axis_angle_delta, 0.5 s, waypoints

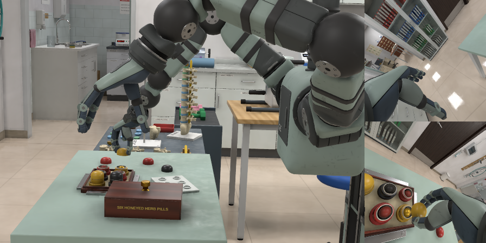R 562 -323 88, -2 -1 -100, 79 -61 -1, 32, tips 13 15 105, 20 59 105, 5 59 106, -9 35 48. L 469 378 308, 0 0 -100, -100 0 0, 81, tips 13 10 103, 18 -89 104, 3 -89 105, -11 -90 102. Base. Camera 329 1215 482, 3 -98 -19, -100 -4 3

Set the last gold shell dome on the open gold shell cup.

right position: 0.4 0.3 -0.6; rotation: 0.03 -0.95 0.32 0.2; gripper: 1.7; thumb: 0.1 1.2 -0.2; index: -0.1 -0.5 0.0; middle: 0.0 -0.7 -0.2; ring: 0.0 0.1 -0.1
left position: -0.1 -0.1 0.1; rotation: 0.97 -0.21 -0.10 0.1
base: 0.0 0.0 0.0
